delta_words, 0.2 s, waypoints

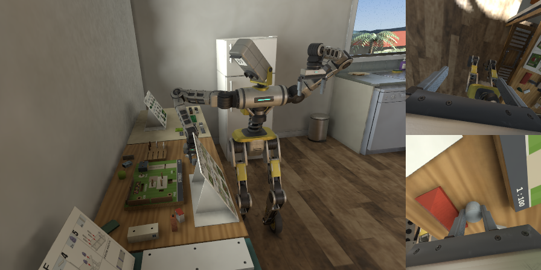R -92 735 1333, 2 98 17, -99 0 14, 33. L 538 316 1240, 0 100 0, -99 0 -11, 110. Base. Camera 1540, -2 39 92, 100 5 0

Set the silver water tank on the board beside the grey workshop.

R left 8 up 19 near 4 ccw 1 close 33 L right 0 B500500500
